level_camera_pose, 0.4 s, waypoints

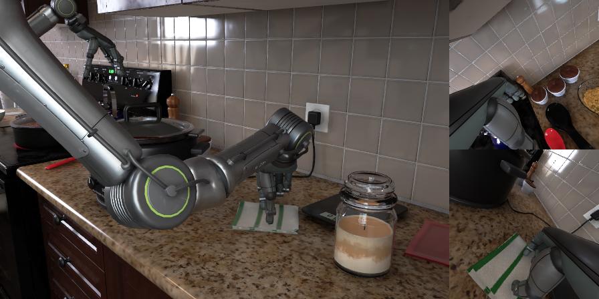R 100 384 869, 1 100 0, -8 0 100, 38, tips 17 17 148, 17 94 149, 7 52 88, -12 48 79, -26 47 71. L -431 97 1428, 0 100 0, -74 0 -68, 114, tips 18 13 147, 25 -124 148, 5 -124 149, -15 -125 145, -33 -123 122. Camera 403, 0 26 97, 100 0 0
R525596467501600500492500600038t500500500i500500500m500500500r500500500l500500500 L392524607500600500426500432114t500500500i500500500m500500500r500500500l500500500

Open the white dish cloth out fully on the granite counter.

R520596443500600500457500590040t500498500i501500500
